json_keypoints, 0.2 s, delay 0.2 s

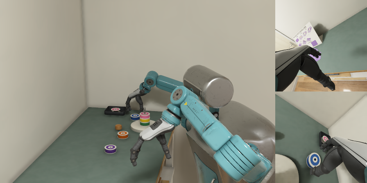R 261 -719 51, 0 0 -100, 57 -82 -1, 74, tips 15 2 124, 21 91 125, 4 91 125. L 454 150 204, 0 0 -100, -100 0 0, 96, tips 15 12 123, 21 -106 124, 4 -106 125. Base. Camera 808 1217 773, -27 -92 -29, -96 28 -1
{"right": {"points": [261.9, -719.7, 171.0, 234.4, -680.6, 51.3, 288.4, -757.6, 50.7], "thumb": [15.0, 2.2, 124.3], "index": [21.3, 91.3, 125.3], "middle": [3.9, 91.3, 125.2]}, "left": {"points": [453.7, 149.6, 324.5, 395.7, 149.6, 204.5, 511.7, 149.6, 204.4], "thumb": [15.2, 12.0, 123.1], "index": [21.2, -105.7, 124.2], "middle": [4.1, -106.2, 125.3]}, "base": [0.0, 0.0, 0.000]}

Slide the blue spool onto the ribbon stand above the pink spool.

{"right": {"points": [261.2, -719.1, 168.4, 234.2, -681.0, 48.5, 287.5, -757.0, 48.2], "thumb": [15.0, 5.2, 124.3], "index": [21.2, 88.9, 125.3], "middle": [4.0, 88.8, 125.2]}, "left": {"points": [453.5, 149.6, 324.7, 395.5, 149.6, 204.7, 511.5, 149.6, 204.7]}, "base": [0.0, 0.1, 0.000]}
